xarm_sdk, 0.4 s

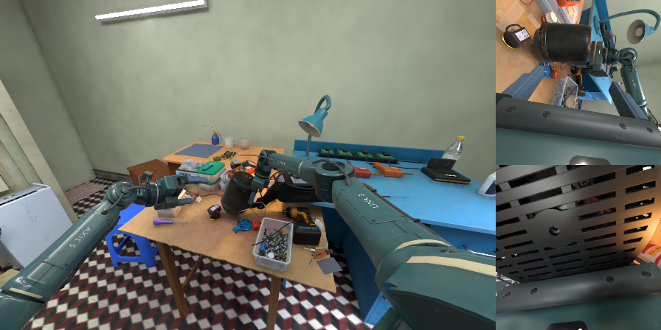R 654 -371 127, 22 22 -95, 74 -67 1, 74. L 613 -122 258, 24 -90 -37, -41 -44 80, 110. Camera 111 -45 577, 79 -44 -42, -49 -87 0
right.set_servo_cartesian([653.8, -370.6, 126.7, 179.1, -17.8, 47.9])
right.set_gripper_position(576)
left.set_servo_cartesian([612.8, -121.8, 257.7, 114.6, -28.5, 2.7])
left.set_gripper_position(847)

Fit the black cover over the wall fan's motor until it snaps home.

right.set_servo_cartesian([652.0, -371.8, 132.7, 179.2, -17.8, 47.9])
right.set_gripper_position(500)
left.set_servo_cartesian([612.1, -121.6, 258.2, 114.6, -28.6, 2.8])
